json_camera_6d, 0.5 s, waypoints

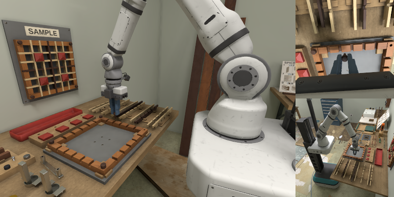R -148 60 701, -1 95 32, 89 16 -44, 14. Base. Camera 361, 1 -95 -31
{"arm": {"position": [-0.148, 0.060, 0.701], "rotation": [0.463, -0.277, 0.842, 0.886, 0.160, -0.435], "gripper": 0.014}, "base": [0.000, 0.000, 0.000]}

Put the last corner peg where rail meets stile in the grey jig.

{"arm": {"position": [-0.036, 0.081, 0.653], "rotation": [0.464, -0.271, 0.844, 0.886, 0.155, -0.437], "gripper": 0.000}, "base": [0.000, 0.000, 0.000]}
